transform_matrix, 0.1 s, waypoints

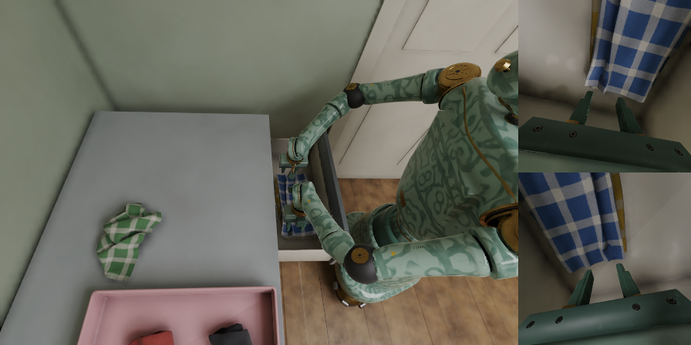R 531 -182 633, 3 -17 -98, 99 16 0, 42. L 492 80 632, -3 16 -99, -99 -16 0, 42. Base. Camera 636 477 1590, 2 -55 -84, -99 -13 6
right matrix: -0.153 0.988 0.032 0.531 0.973 0.157 -0.170 -0.182 -0.173 0.005 -0.985 0.633; gripper: 0.042
left matrix: 0.160 -0.987 -0.025 0.492 -0.973 -0.162 0.164 0.080 -0.166 -0.002 -0.986 0.632; gripper: 0.042
base: 0.000 0.000 0.000

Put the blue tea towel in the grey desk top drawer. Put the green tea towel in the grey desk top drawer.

right matrix: -0.151 0.988 0.032 0.514 0.971 0.154 -0.183 -0.185 -0.186 0.004 -0.983 0.677
left matrix: 0.149 -0.988 -0.036 0.475 -0.973 -0.153 0.173 0.078 -0.176 0.010 -0.984 0.677
